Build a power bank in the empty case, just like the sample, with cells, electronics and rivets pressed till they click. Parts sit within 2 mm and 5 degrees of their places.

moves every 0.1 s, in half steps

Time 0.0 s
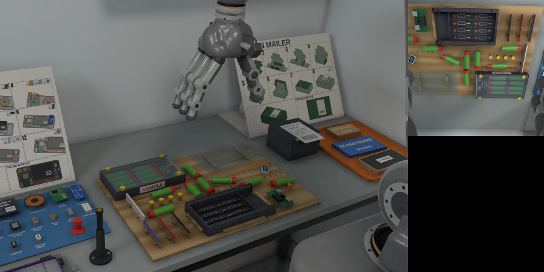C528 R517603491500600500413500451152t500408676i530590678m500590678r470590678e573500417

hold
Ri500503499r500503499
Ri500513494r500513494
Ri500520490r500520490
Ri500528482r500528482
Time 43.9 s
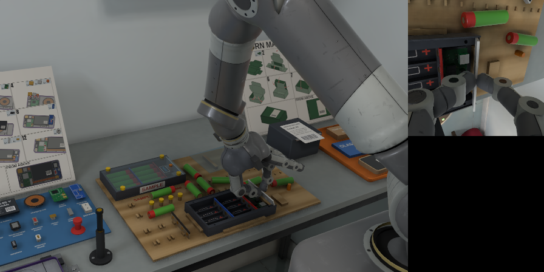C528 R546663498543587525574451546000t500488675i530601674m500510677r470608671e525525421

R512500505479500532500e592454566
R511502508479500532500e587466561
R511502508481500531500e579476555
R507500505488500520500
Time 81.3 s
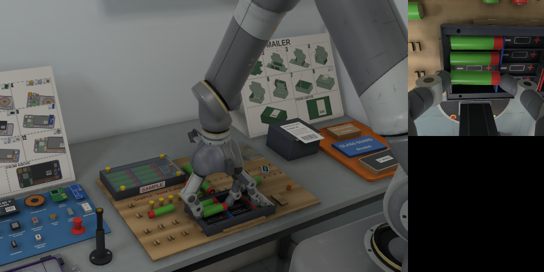C528 R517663478507600504586492550059t500457676i530595677m500540678r470595676e541514425

R504508503489500518500
R505506502492500514500
R503502501497500506500
hold
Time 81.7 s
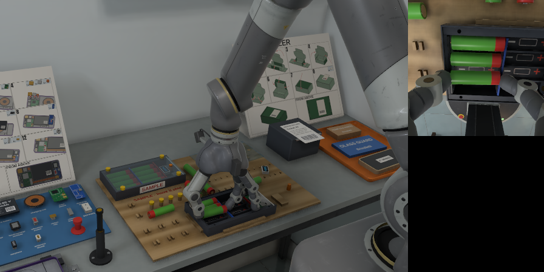C528 R518664478498600499586503550059t500457676i530595677m500540678r470595676e547513431

hold
Rt500509499m500486498
Rt500503500m500495500
Rt500499500m500501500
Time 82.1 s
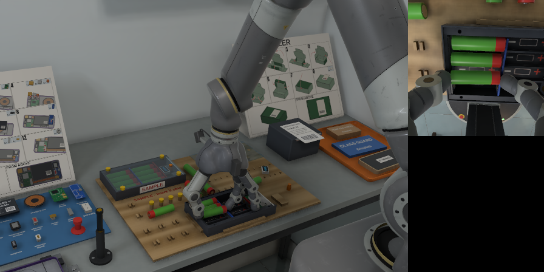C528 R518664478498600499586503550061t500457676i530595677m500541678r470595676e547513431

Rt500498500m500502500
Rt500496500m500503500
Rt500496500
Rt500496500m500502500
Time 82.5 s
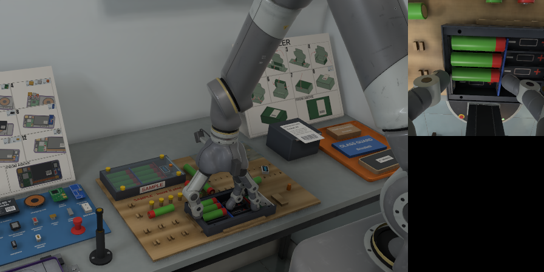C528 R518664478498600499586503550067t500453676i530595677m500544678r470595676e547513431

Rt500497500
hold
R500498500t500499500
R500494500
R502482503i500504498r500504498
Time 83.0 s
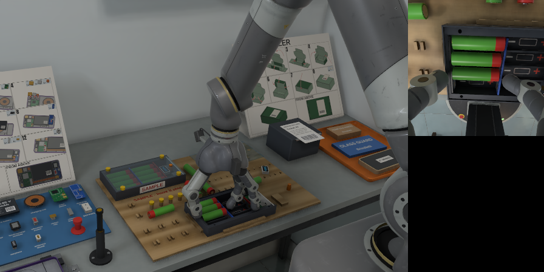C528 R518663478498600499586503550068t500453676i530595677m500545678r470595676e547513430

R506472510i500516491r500515492
R523470537i500517491m500501500r500517491
R545476569501498497500i500516490r500520487
R557484590i500514490r500517488
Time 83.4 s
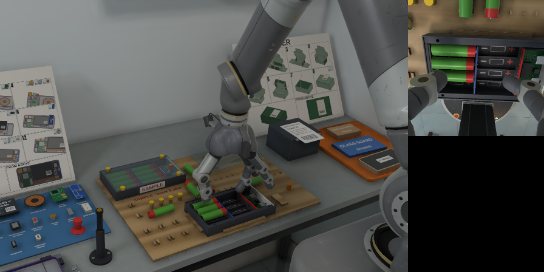C528 R525657489499600499586501551071t500451676i530613667m500545678r470614665e551511431

R560490595t500501500i500510492
R561496597501498497500i500510492r500507494e524520555
R561500597r500503497e521524555
R553504583
